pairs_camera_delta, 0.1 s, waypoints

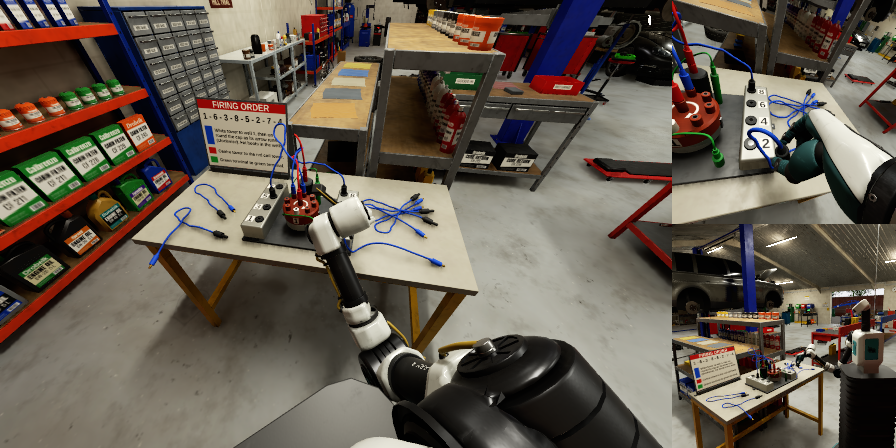R 33 5 709, -26 47 84, 61 -60 52, 8, tips 16 30 124, 18 60 125, 7 46 62, -10 43 56, -22 42 51. Base. Head -30 42. Camera 652, 1 -73 -69

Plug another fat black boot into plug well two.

position x=-25 y=-30 z=+29 rotation rx=+4.4 ry=-5.4 rz=+7.3 grip=-8 thumb thumb_x=+4 thumb_y=+28 thumb_z=-11 index index_x=+4 index_y=-28 index_z=-13 middle middle_x=+0 middle_y=+0 middle_z=+0 ring ring_x=+0 ring_y=+0 ring_z=+0 little little_x=+0 little_y=+0 little_z=-1 | head pan=+0.2 tilt=+0.1
